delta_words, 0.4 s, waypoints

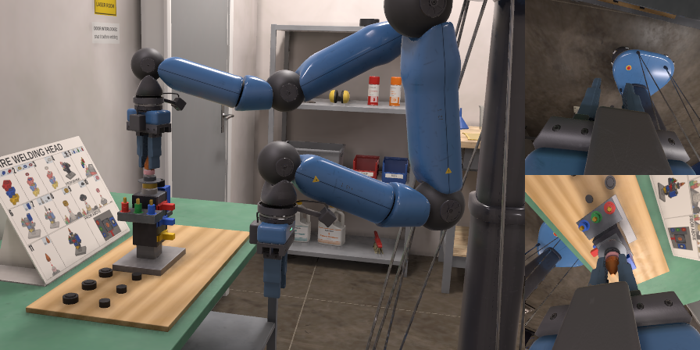R -255 280 1415, 0 100 0, -83 0 56, 21. L 33 426 1048, 0 100 0, 23 0 97, 37. Base. Camera 1395, 1 21 98, 100 -3 0

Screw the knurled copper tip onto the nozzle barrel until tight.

R near 1 cw 48 close 21 L right 0 B500500500
